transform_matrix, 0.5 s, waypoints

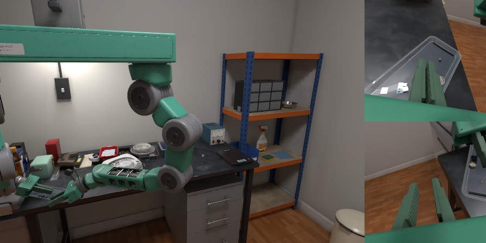R 224 171 50, 9 91 -40, 99 -10 0, 26. L 373 188 12, -11 -89 -45, -99 13 0, 3. Base. Camera -690 -82 623, 90 -35 -27, -36 -93 0
right matrix: 0.045 0.995 0.090 0.224 0.402 -0.100 0.910 0.171 0.915 -0.004 -0.404 0.050; gripper: 0.026
left matrix: -0.058 -0.992 -0.115 0.373 -0.443 0.129 -0.887 0.188 0.895 -0.001 -0.447 0.012; gripper: 0.003
base: 0.000 0.000 0.000

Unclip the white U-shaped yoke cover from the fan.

left matrix: -0.058 -0.992 -0.112 0.373 -0.443 0.126 -0.888 0.188 0.895 -0.002 -0.447 0.028; gripper: 0.000
